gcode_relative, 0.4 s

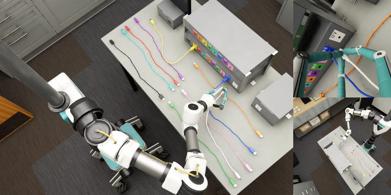R 636 -287 71, 82 9 -56, -56 -5 -83, 3, tips 0 -4 196, 9 4 198, -9 3 198. Base. Camera 144 -611 1428, 11 38 -92, 79 -60 -15

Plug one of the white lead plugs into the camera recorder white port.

G91 G1 X16.2 Y-2.6 Z-11.8 A0.0 B-0.3 C-2.8 S19.4
